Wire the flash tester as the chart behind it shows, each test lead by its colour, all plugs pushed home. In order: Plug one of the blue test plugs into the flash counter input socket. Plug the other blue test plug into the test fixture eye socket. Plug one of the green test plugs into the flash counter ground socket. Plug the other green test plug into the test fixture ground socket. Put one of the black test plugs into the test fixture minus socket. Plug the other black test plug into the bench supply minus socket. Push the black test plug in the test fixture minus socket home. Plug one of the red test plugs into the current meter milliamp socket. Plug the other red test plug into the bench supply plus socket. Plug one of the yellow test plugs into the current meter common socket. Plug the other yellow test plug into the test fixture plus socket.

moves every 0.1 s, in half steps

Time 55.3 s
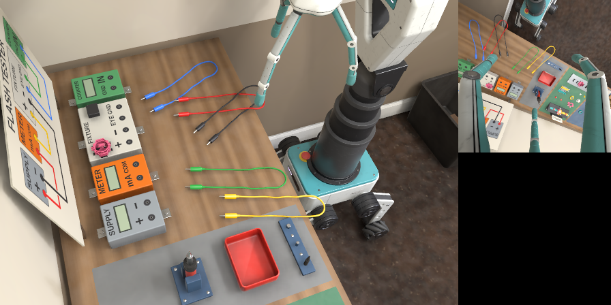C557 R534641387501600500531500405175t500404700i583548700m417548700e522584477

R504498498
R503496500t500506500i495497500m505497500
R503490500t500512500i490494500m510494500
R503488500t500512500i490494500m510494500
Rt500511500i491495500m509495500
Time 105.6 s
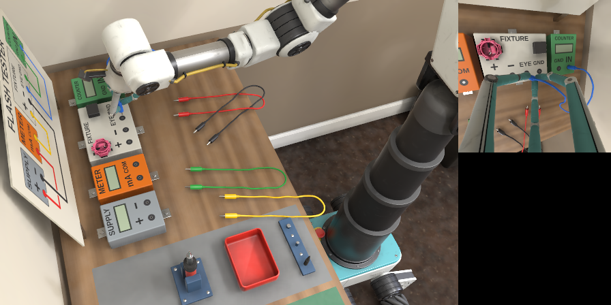C557 R441721431478594527525479594007t500484698i506504698m495503698e541668443

R503512500501500498500
R504516498
R502514497
R502510497
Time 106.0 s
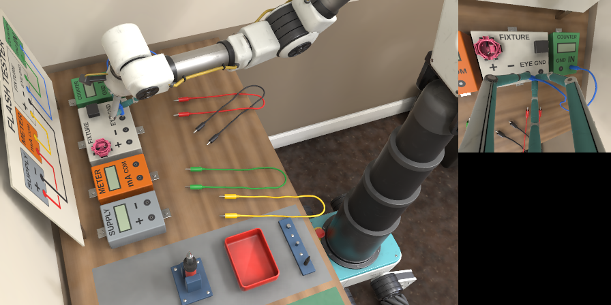C557 R441724431479594527525478594007t500484698i506504698m495503698e542668443

R503508500
R503504500
R503504500
R503504500
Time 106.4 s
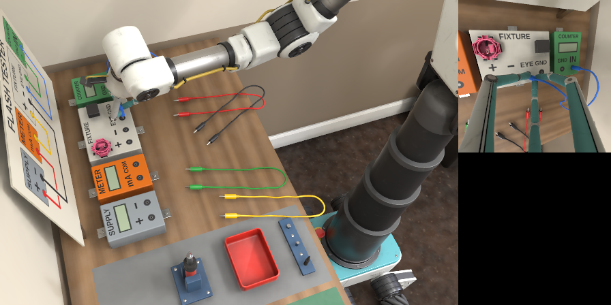C557 R441726431479594527525478594007t500484698i506504698m495503698e542668442

R504504498
hold
Rt500512496i489490494m509491495
R501502498t500514495i487489493m511490494
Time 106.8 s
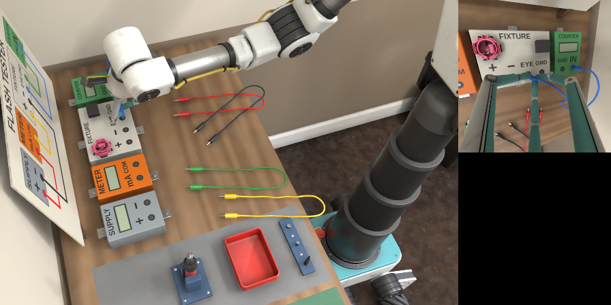C557 R441726431479594527525478594007t500484698i506504698m496503697e542668442

Rt500516495i485488492m513489494
Rm512489494
hold
R504500498t500515495
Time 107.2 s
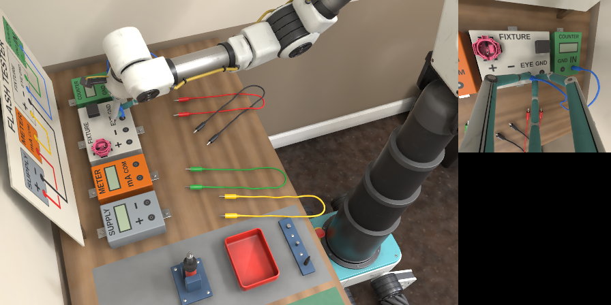C557 R441726431479594527525478594006t500484698i506504698m496503697e542668442

R506490499
R507480500
R506470502t500513496i489490494m509491496
R506468502t500511497i491492496m505493498
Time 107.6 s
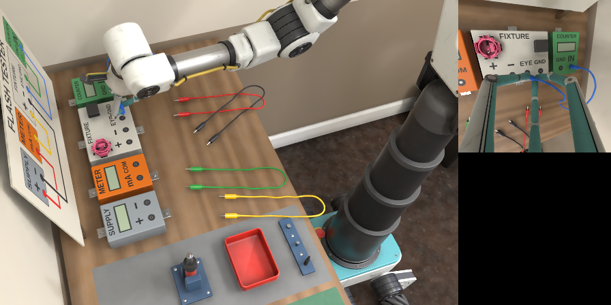C557 R442723431479594527525478594007t500484698i506504697m496503697e542668443

R506476499
Rm506493497
hold
hold
